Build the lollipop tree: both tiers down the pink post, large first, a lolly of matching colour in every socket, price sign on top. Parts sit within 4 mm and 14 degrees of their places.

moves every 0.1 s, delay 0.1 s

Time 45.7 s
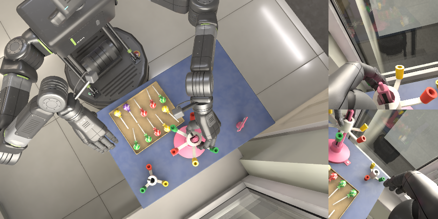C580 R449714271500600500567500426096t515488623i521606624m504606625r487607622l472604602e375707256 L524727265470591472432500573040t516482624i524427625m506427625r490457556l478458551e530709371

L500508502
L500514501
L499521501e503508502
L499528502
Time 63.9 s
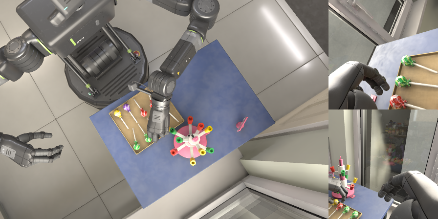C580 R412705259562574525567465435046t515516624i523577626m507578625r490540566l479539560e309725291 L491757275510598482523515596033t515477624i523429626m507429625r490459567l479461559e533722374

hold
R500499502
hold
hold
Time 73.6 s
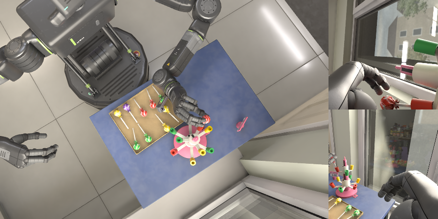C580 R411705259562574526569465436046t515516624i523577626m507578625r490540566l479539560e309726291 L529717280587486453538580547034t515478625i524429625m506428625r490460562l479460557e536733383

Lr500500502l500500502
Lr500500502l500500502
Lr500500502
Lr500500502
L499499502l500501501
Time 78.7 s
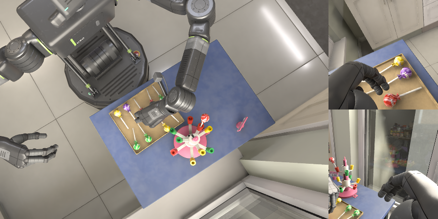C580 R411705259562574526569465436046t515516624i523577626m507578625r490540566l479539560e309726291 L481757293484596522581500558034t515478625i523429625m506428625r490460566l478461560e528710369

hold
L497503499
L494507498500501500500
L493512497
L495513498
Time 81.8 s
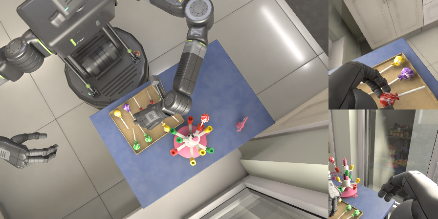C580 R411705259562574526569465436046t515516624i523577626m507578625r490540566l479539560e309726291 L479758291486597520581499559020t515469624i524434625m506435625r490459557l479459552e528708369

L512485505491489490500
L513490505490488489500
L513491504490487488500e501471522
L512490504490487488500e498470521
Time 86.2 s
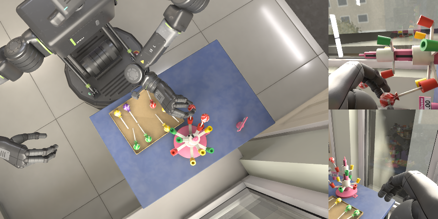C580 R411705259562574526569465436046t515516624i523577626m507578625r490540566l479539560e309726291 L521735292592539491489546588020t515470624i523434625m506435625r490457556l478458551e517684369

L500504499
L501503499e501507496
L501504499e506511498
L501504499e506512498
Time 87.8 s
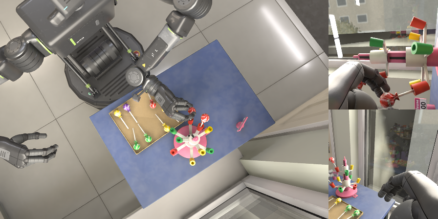C580 R411705259562574526569465436046t515516624i523577626m507578625r490540566l479539560e309726291 L521739290592539491489546588024t515472624i524432625m506433625r490457556l478458551e520689367

Li500497500m500496500r500502504
Li500499500l501502505
Lr500501507l501501503
Lt500501500l501502503
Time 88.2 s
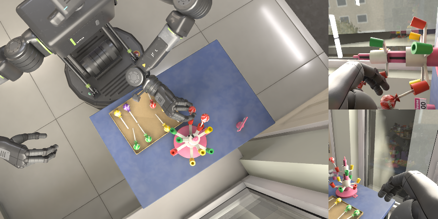C580 R411705259562574526569465436046t515516624i523577626m507578625r490540566l479539560e309726291 L521739290592539491489546588033t515477624i524429625m506429625r490459559l478460553e520689367

Lr500500504l501502503
Lr500500502
Ll500500502
Lr500500501
hold
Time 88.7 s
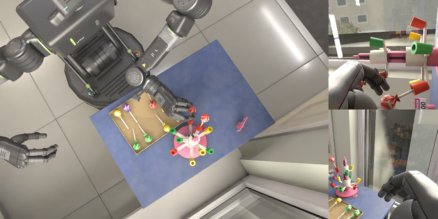C580 R411705259562574526569465436046t515516624i523577626m507578625r490540566l479539560e309726291 L521739290592539491489546588033t515477624i523429625m506429625r490460566l479462558e520689367

L497496503l500499501
L493490505
L487485505501501501500
L481484503502504504500
L479491499504508507500
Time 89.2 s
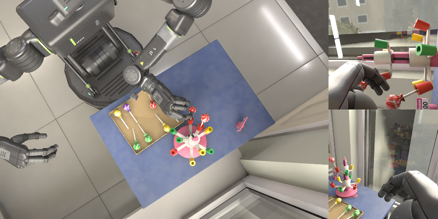C580 R411705259562574526569465436046t515516624i523577626m507578625r490540566l479539560e309726291 L517735291591540490490545589033t515477624i523429625m506429625r490460566l479461559e519686368

L481503493505511510500
L483511489506513512500e505502506
L483514487506513513500
L483512487506513512500
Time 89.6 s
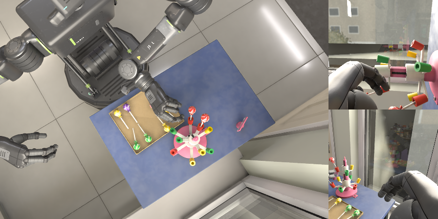C580 R411705259562574526569465436046t515516624i523577626m507578625r490540566l479539560e309726291 L509738287582554480498537593033t515477624i523429625m506429625r490460566l479461559e521687371

L482512486506514512500
L483511486506514512500
L483510486506514512500
L483509486506514512500e504504503
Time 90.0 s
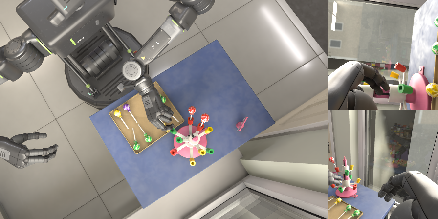C580 R411705259562574526569465436046t515516624i523577626m507578625r490540566l479539560e309726291 L501743281567569472510529595033t515477624i523429625m506429625r490460566l479461559e524690372

L482508485506514512500
L482507485506513512500
L482506485506513513500
L483507486506513513500
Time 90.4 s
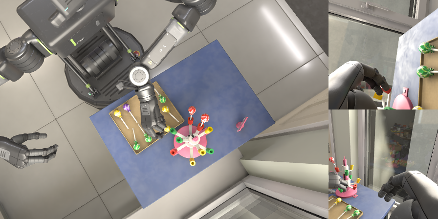C580 R411705259562574526569465436046t515516624i523577626m507578625r490540566l479539560e309726291 L493748274549581468524523594033t515477624i523429625m506429625r490460566l479461559e524692372

L483507487506513512500
L482507488506514512500
L482507488506514512500
L483507488506513512500e496506490
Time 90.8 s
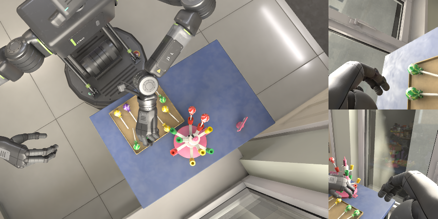C580 R411705259562574526569465436046t515516624i523577626m507578625r490540566l479539560e309726291 L485752268527591469538519590033t515477624i524429625m506429625r490460566l479461559e524695369

L483507489506513512500e496510488
L483507490506513512500
L484507491505512511500
L487505493504510509500
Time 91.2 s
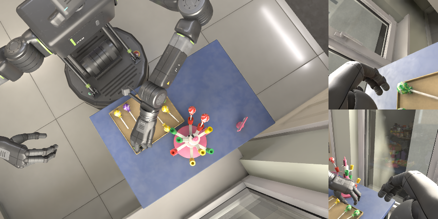C580 R411705259562574526569465436046t515516624i523577626m507578625r490540566l479539560e309726291 L477755263506596474551519584033t515477624i524429625m506429625r490460566l479461559e523703364

L490503496503508507500
L494501498502505504500
hold
hold
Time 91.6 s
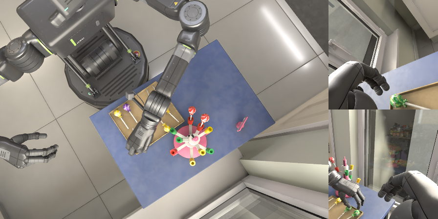C580 R411705259562574526569465436046t515516624i523577626m507578625r490540566l479539560e309726291 L473757261496597478557520579033t515477624i523429625m506429625r490460566l479461559e523709361

hold
L499503499
L497507497
L496512496
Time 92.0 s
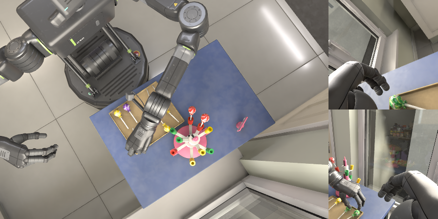C580 R411705259562574526569465436046t515516624i523577626m507578625r490540566l479539560e309726291 L472758260496597478557520579033t515477624i523429625m506429625r490460566l479461559e522710360

L497513496499499500500
L498512499e497504496
L499510501e498502498
Le499502498
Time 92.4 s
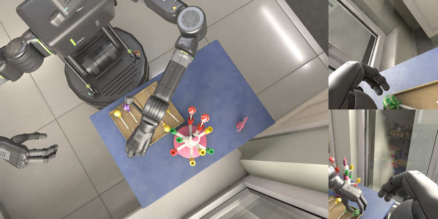C580 R411705259562574526569465436046t515516624i523577626m507578625r490540566l479539560e309726291 L472763259496597477557521580033t515477624i523429625m506429625r490460566l479461559e521712359

L500502501
hold
Lt500497500i500503500m500503500
Lt500495500i500505500m500505500
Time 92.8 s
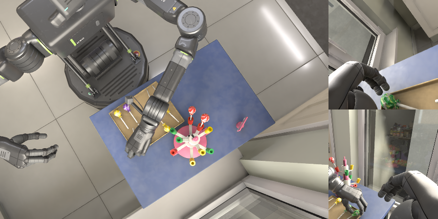C580 R411705259562574526569465436046t515516624i523577626m507578625r490540566l479539560e309726291 L472764259496597477557521580033t515477624i523429625m506429625r490460566l479461559e521713358

L500499502t500495500i500505500m500505500
Lt500495500i500505500m500505500
Lt500496500i500505500m500505500
Lt500501500i500500499m500505500
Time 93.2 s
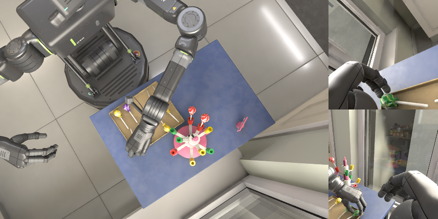C580 R411705259562574526569465436046t515516624i523577626m507578625r490540566l479539560e309726291 L471764259496597477557521580023t515472625i524434626m506435626r490460566l479461559e521712358

Lt501494499i500503499m500502499r500500499
Lt501487496i499506498m500504497r500500497l500499498
Lt501486496l501500497
Lt501488497m500505498r500500497l501499497
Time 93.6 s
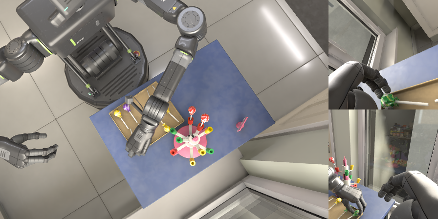C580 R411705259562574526569465436046t515516624i523577626m507578625r490540566l479539560e309726291 L472764259496597477557521580020t515471624i524435625m506436625r490460564l479460557e521712358

Li499507498m500506498r500500497l501499498
Lr500500497l500500498
Lr500500497l500500498
hold
Li499506499r500499497l500499498
hold
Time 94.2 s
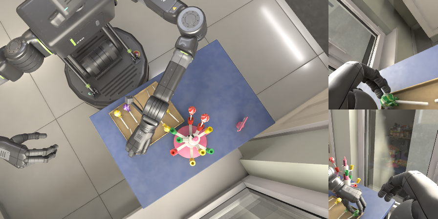C580 R411705259562574526569465436046t515516624i523577626m507578625r490540566l479539560e309726291 L472764259496597477557521580020t515471624i524436625m506436625r490460559l479460554e521712358

L499498501
Lr499499498l500499498
hold
hold
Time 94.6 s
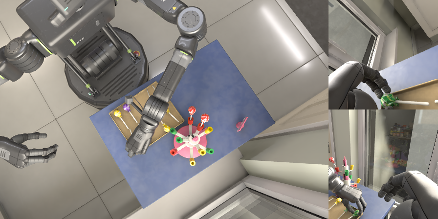C580 R411705259562574526569465436046t515516624i523577626m507578625r490540566l479539560e309726291 L471764259496597477557521580020t515471624i524436626m506436625r490458557l478458551e521712358

L500490502
L501481502
L503471503497499497500e499481504
L505468503493498494500e499471508
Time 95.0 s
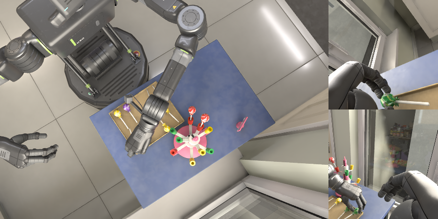C580 R411705259562574526569465436046t515516624i523577626m507578625r490540566l479539560e309726291 L472758259498597476557521580020t515471624i524436626m506436625r490458556l478458551e521709359

L507472505489497490500e499466512
L509480506487496488500
L510484507486495486500
L509486507487495486500t501487496i499507498r500499500
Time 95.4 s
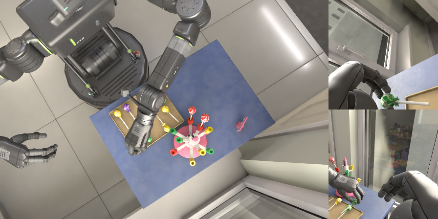C580 R411705260562574526569465436046t515516624i523577626m507578625r490540566l479539560e309726291 L476749260515591460556525579020t515471624i524436626m506436625r490458556l478458551e521695365

L509486506487495487500t501486496i499508498m500506498
L510486505486495487500t501484495m500507497
L510486505485496486500
L510485505485496486500i498509497
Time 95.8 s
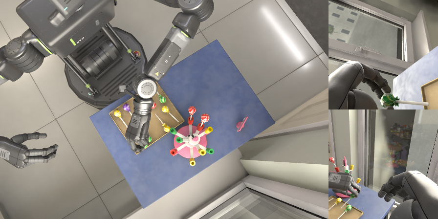C580 R411705259562574526569465436046t515516624i523577626m507578625r490540566l479539560e309726291 L481743262534577446556530577019t515470624i524436626m506436625r490457556l478458551e524696369

L510484505485496486500
L510484505485495486500
L509484504486496486500
L510485504486496486500
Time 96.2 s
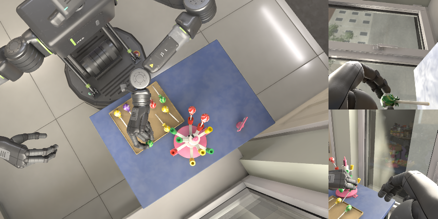C580 R411705259562574526569465436046t515516624i523577626m507578625r490540566l479539560e309726291 L485736263550556434558534574019t515470624i524436625m506436625r490457556l478458551e527702370

L510484504485496486500e503510500
L510484504485496486500e502508500
L511483504486496486500
L511482504486496486500
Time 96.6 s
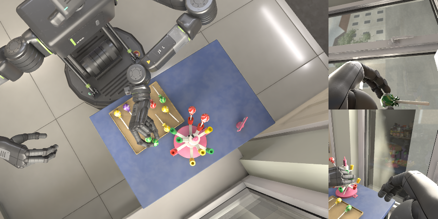C580 R411705259562574526569465436046t515516624i523577626m507578625r490540566l479539560e309726291 L490729264563531429561538570019t515470624i524436625m506436625r490457556l478458551e529705371

L512481503486496486500
L513479503486496486500e501505500
L513477503486495486500e501502500
L513475503485495486500e501502500
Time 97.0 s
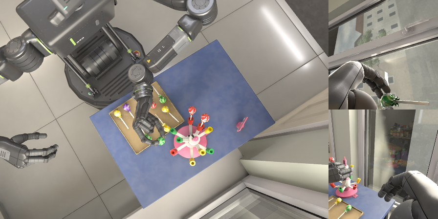C580 R411705259562574526569465436046t515516624i523577626m507578625r490540566l479539560e309726291 L495720265570504429564539566019t515470624i524436625m506436625r490457556l478458551e530707372

L513474503485495487500e501502500
L514474503486496487500e501502501
L513476502487496487500e500502500
L513482502488496488500e500504499
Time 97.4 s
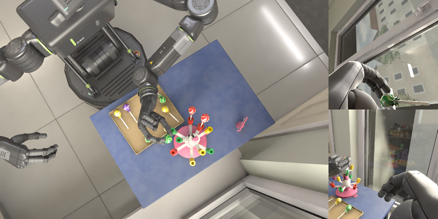C580 R411705259562574526569465436046t515516624i523577626m507578625r490540566l479539560e309726291 L501709265573477436568539562019t515470624i524436625m506436625r490457556l478458551e530708372

L509496502491497491500e500508497
L506509501494498494500e500513495
L503508500496499497500e499510495
L501503501
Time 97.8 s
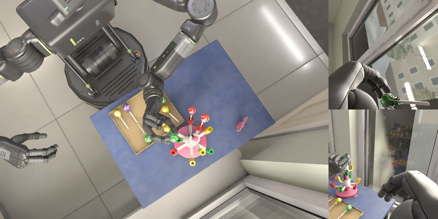C580 R411705259562574526569465436046t515516624i523577626m507578625r490540566l479539560e309726291 L504709265572464441569539561019t515470624i524436625m506436625r490457556l478458551e530711371

hold
hold
hold
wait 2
L501498501
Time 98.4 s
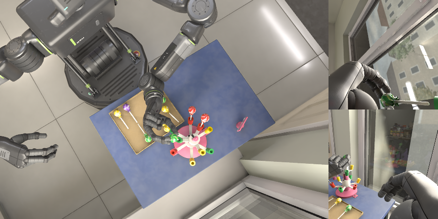C580 R411705259562574526569465436046t515516624i523577626m507578625r490540566l479539560e309726291 L504709265572464441569539561019t515470624i524436625m506436625r490457556l478458551e530712371

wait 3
L501500502
L501503502
L501505502
L501505502
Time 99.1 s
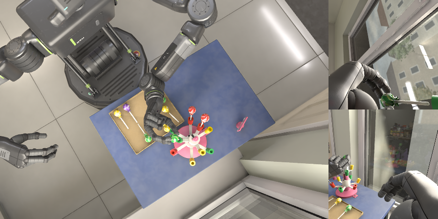C580 R411705259562574526569465436046t515516624i523577626m507578625r490540566l479539560e309726291 L504710265572464441569539561019t515470624i524436625m506436625r490457556l478458551e530712371

L501505502
L502505502
L502504502
L502504501
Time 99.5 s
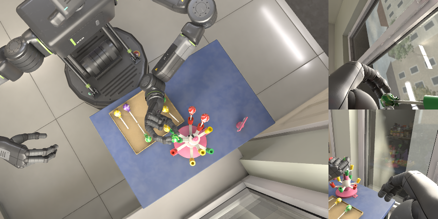C580 R411705259562574526569465436046t515516624i523577626m507578625r490540566l479539560e309726291 L505713266572464441569539561019t515470624i524436625m506436625r490457556l478458551e531715371

L501504501
L501505501
L501505501
L502505501e499501498
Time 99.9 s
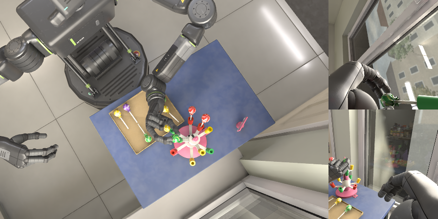C580 R411705259562574526569465436046t515516624i523577626m507578625r490540566l479539560e309726291 L505715265572464441569539561019t515470624i524436625m506436625r490457556l478458551e531716371

L502504501
L501504502
L501504502
hold
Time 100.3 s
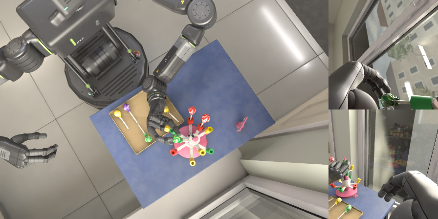C580 R411705259562574526569465436046t515516624i523577626m507578625r490540566l479539560e309726291 L506717266572463441569539561019t515470624i524436625m506436625r490457556l478458551e531717371

hold
hold
Lt500492498i500505499m500504499
Lt500499500i500501500m500501500
Lt500501500i500499500m500499500
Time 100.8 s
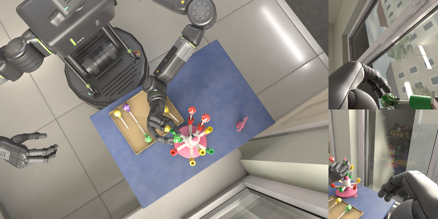C580 R411705259562574526569465436046t515516624i523577626m507578625r490540566l479539560e309726291 L506718266572464441569539561021t515471624i524435626m506436625r490457556l478458551e531717371

Lt500501500i499498500m500498500
Lt500502500i500498500m500498500
Lt500502500i500497500m500497500
Lt500505500i500496500m500495500r500500503l500501503
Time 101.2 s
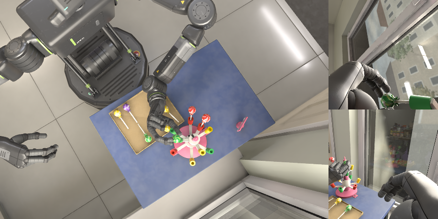C580 R411705259562574526569465436046t515516624i523577626m507578625r490540566l479539560e309726291 L506718266572464441569539561026t515474624i524432626m506433625r490457556l478458551e531717371

Lt500504500r500501504
Lr500502507l501502506
Ll500501503
Lr500499503l500500503
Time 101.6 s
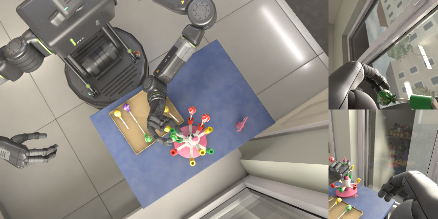C580 R411705259562574526569465436046t515516624i523577626m507578625r490540566l479539560e309726291 L506718266572464441569539561033t515477624i524429626m507429625r490459562l478460556e531717371

Lr500500502l500500502
Lr500500502
hold
Lr500501501l501500501
R501500502t500502501i500496500m499497500 L500497501
R506503505501499500500t500505501i500494500m499495500 L498491501
R512509510503498500500t500505500m500495500 L496483503l500501501
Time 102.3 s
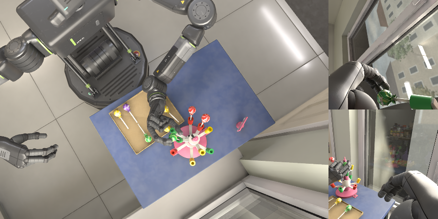C580 R411706260562574526569465436043t515517625i523575626m506576625r490540566l479539560e309726291 L506717265572464441569539561033t515477624i524429626m507429625r490460566l479460559e531717371

R522516516505496500500t500501500i500498500m500499500 L497476512502500504500e503483510
R530523521507495500500t500506499i500497499m500497499r500500499l500500499 L502474522505500508500e507478520
R536527525508495500500t499502500i500500499m500498500r499500500l500501500 L509479533507501512500e512479533
R539530526508494500500t500503500i500498500m500498500 L515489539509501516500e514484541
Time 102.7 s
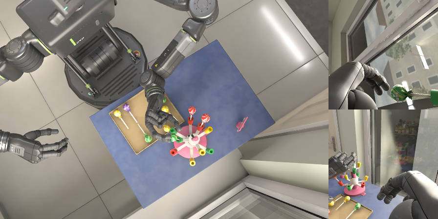C580 R419712265560572534572469438036t516521624i523571626m506573625r490540566l479539559e310725289 L505709269574469440567541562033t515477624i524429626m507429625r490460566l479461560e532711375

R541530526506494500500t500499500i500501500 L517492543510501517500e514487548
R541530525504494501500 L517493543510501517500e510485550
R540530525503494501500r501500500l500499500 L516493542510501517500
R541529525502493501500 L516493541510501517500
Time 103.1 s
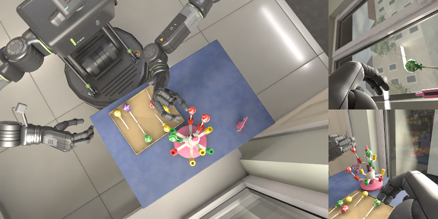C580 R435725275556569545577475441033t515523624i523571625m506571625r489540566l479540560e316723282 L512707285577495436559546567033t515477624i524429626m507429625r490460566l479461560e538705394

R542530524502493502500 L515494541510500517500
R542529523502493502500 L514494540509500518500
R543529522502492501500 L513494540509500518500e493491552
R543528522503492501500e547502472 L512494539509500518500
